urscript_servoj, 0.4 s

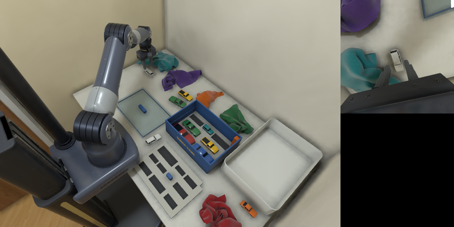R joints -40 71 41 0 67 131, 548 405 864, 0 -1 -100, -100 2 0, 40. Torso joints 546. Base. Camera 25 -468 1690, 38 47 -80, 78 -63 -1
servoj([-0.6938, 1.2460, 0.7233, -0.0063, 1.1776, 2.2915])
rq_move(163)
set_torso([0.546])
set_base([0.000, 0.000, 0.0000])

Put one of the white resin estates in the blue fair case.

servoj([-0.7002, 1.2938, 0.6881, -0.0044, 1.1574, 2.2967])
set_base([0.000, 0.000, -0.0001])
